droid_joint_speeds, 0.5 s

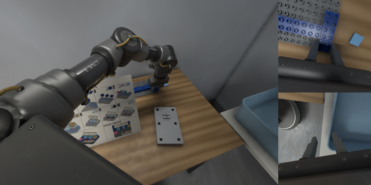R joints 118 40 -122 94 -75 20 -109, 549 -359 241, 0 0 -100, 93 -36 0, 42. L joints 88 9 -126 53 -61 6 8, 674 241 28, 15 17 -97, 75 -66 0, 31. Torso joints 716. Base. Head 30 49. Camera 117 39 649, 57 33 -75, 50 -87 0

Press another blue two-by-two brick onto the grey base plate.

[0.00, 0.00, 0.00, 0.00, 0.00, 0.00, 0.00, 0.62, 0.03, 0.01, 0.01, 0.03, -0.02, 0.00, 0.01, 0.61, 0.001, 0.000, 0.000, 0.000, 0.00, 0.00]
